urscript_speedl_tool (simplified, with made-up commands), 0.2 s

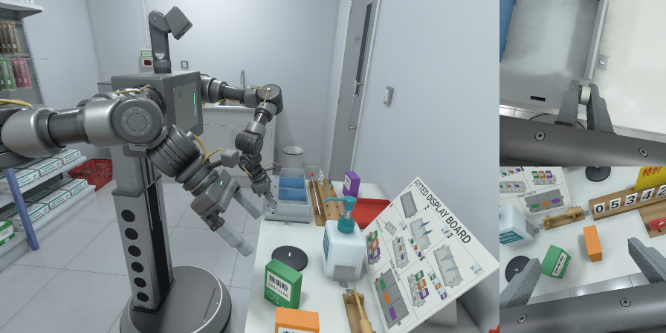R 6 316 453, 69 72 -12, -17 0 -99, 110. L 102 563 978, 47 88 -6, -12 0 -99, 11. Base. Camera 607, 0 38 93, 100 -1 0

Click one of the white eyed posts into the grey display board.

right: speedl(in_tool([0.000, 0.000, 0.000, 0.00, 0.00, 0.00]), a=5)
right: rq_move(0)
left: speedl(in_tool([-0.018, 0.001, 0.034, 0.00, 0.00, 0.00]), a=5)
left: rq_move(255)
set_base([0.000, 0.000, 0.00])
